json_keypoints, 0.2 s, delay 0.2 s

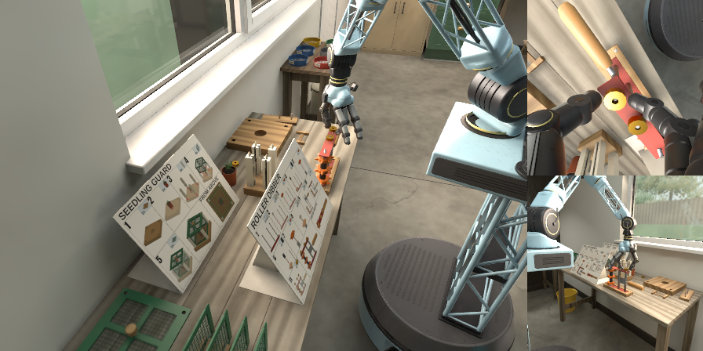R 550 2 188, 0 0 -100, -90 43 0, 34, tips 0 -30 176, 30 110 168, 0 27 178, -30 110 168. Camera 125 1133 877, 44 -66 -61, -84 -54 -3
{"arm": {"points": [549.6, 2.1, 307.5, 574.4, -9.1, 187.6, 525.6, 13.9, 187.5], "thumb": [0.0, -30.0, 175.7], "index": [30.3, 110.0, 168.1], "middle": [0.0, 27.3, 178.2], "ring": [-30.3, 110.1, 167.7]}}

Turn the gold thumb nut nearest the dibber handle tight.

{"arm": {"points": [550.0, 1.3, 310.9, 577.1, 6.6, 191.0, 523.4, -3.2, 190.9], "thumb": [0.0, -30.1, 175.7], "index": [30.3, 123.3, 158.3], "middle": [0.0, 27.9, 178.2], "ring": [-30.3, 123.1, 158.2]}}
